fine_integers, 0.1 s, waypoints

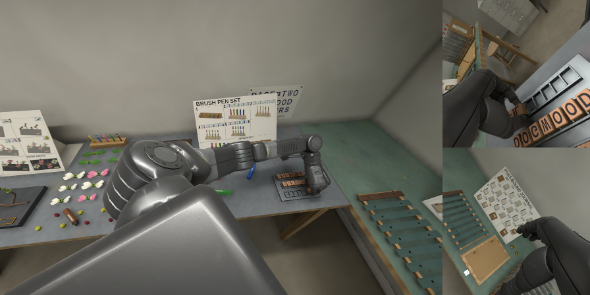R 444 -413 480, 0 0 -100, 100 0 0, 96, tips 15 -12 123, 21 106 124, 4 106 125, -13 107 122, -28 104 102. L 528 113 36, 19 -13 -97, 45 89 -3, 6, tips 15 -31 124, 16 -60 125, 7 -45 63, -10 -43 56, -22 -42 51. Base. Head 57 48. Camera 35 64 670, 36 55 -75, 83 -55 0
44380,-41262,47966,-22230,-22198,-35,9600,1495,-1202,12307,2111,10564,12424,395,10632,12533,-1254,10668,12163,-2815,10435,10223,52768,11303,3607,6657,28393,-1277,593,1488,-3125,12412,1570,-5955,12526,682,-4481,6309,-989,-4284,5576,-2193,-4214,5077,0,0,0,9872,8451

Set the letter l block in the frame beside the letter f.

44346,-41211,47997,-22227,-22202,-9,9600,1492,-1200,12307,2112,10562,12425,393,10631,12533,-1256,10666,12164,-2816,10434,10224,52708,11260,3512,6542,28518,-1187,495,1489,-3032,12410,1577,-6015,12578,678,-4485,6304,-1001,-4309,5571,-2115,-4098,5190,43,-58,-11,9784,8451
